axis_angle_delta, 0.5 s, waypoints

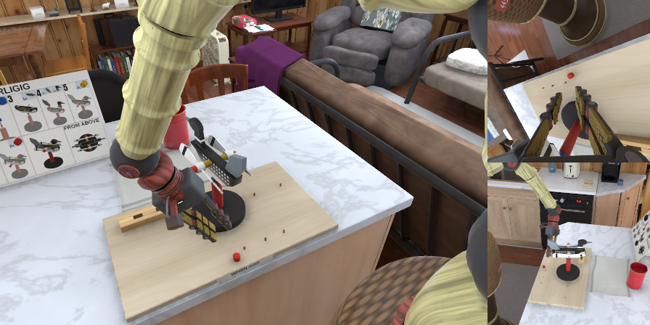R 504 100 116, -8 -47 -88, 39 79 -46, 30. Base. Camera 31 328 692, 67 -43 -60, -55 -84 -2

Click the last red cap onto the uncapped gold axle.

position: -5.0 -2.4 -3.7; rotation: 0.92 -0.25 -0.30 30.0; gripper: 2.9
base: 0.0 0.0 0.0
